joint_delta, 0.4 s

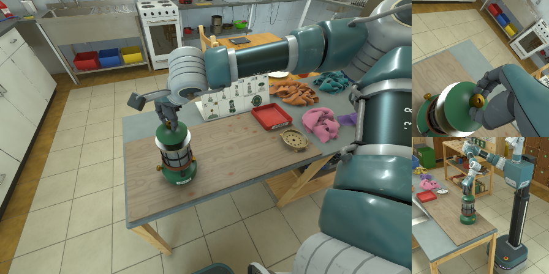R joints 122 43 -113 121 -106 59 -115, 507 -52 284, 1 -1 -100, 95 31 1, 23, tips 15 28 124, 24 67 125, 6 66 124, -10 43 56, -22 42 51. Torso joints 707. Base. Head -20 48. Camera 128 -30 626, 63 -23 -74, -34 -94 0

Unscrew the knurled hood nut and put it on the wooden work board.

R506448501501479605702507t499496500i500503500m500504501r500497508l501498507 B500500500
